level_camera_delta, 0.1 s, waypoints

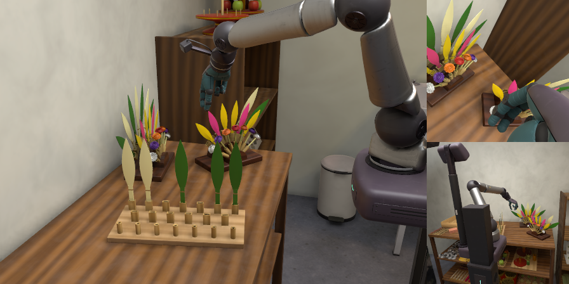R -23 328 1173, -15 99 -4, -12 2 99, 21, tips 15 29 124, 24 64 125, 6 65 125, -10 40 67, -22 39 60. Base. Camera 619, 0 35 94, 100 1 0

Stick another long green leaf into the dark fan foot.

R457512415502519487499t500500500i500499500m499498500r500500500l500500500 B499500500
